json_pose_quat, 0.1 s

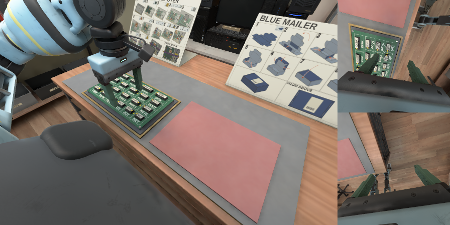R 436 -317 283, 0 0 -100, 0 -100 0, 110. L 362 344 152, 0 -1 -100, -100 0 0, 80. Base. Head 39 46. Camera 189 51 411, 53 44 -73, 63 -77 0
{"right": {"position": [0.436, -0.317, 0.283], "rotation": [0.000, 1.000, 0.000, 0.000], "gripper": 0.110}, "left": {"position": [0.362, 0.344, 0.152], "rotation": [0.001, 0.709, -0.705, 0.003], "gripper": 0.080}, "base": [0.000, 0.000, 0.000], "head": [0.686, 0.811]}

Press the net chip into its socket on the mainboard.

{"left": {"position": [0.361, 0.344, 0.154], "rotation": [0.001, 0.708, -0.706, 0.003]}, "head": [0.684, 0.811]}
